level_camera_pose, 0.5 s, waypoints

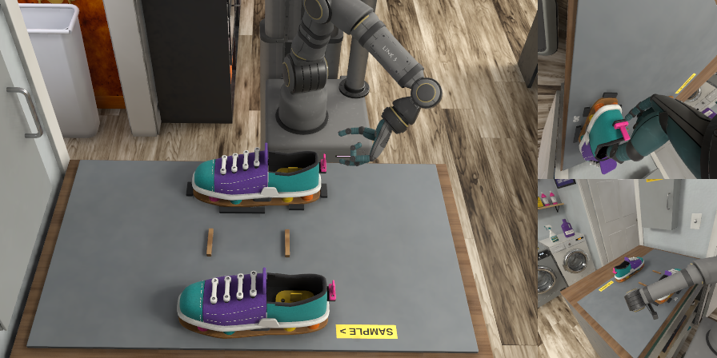R 177 1008 994, -94 28 20, 4 66 -75, 33, tips 13 8 104, 13 70 105, 5 36 62. Base. Camera 1997, 1 75 67, 100 -1 0
R544752498406528520504566425033t500500500i500500500m500500500 B500500500

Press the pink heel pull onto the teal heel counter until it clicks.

R543755498404504471512595473033
